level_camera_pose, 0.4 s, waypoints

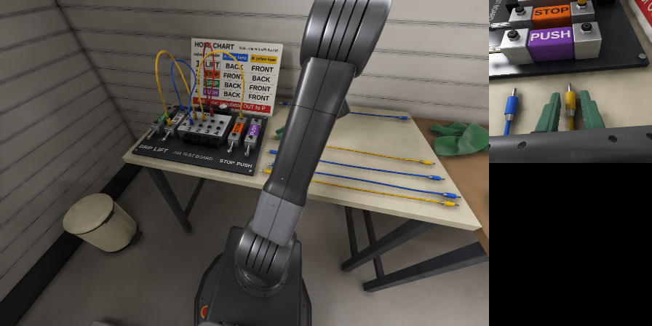R 140 480 588, -75 64 17, 23 0 97, 26. Base. Head 13 48. Camera 506, 0 74 67, 100 0 0
R535620397425564517523500597026 B500500500 E500500

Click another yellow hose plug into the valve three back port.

R534622397426565517522500598026
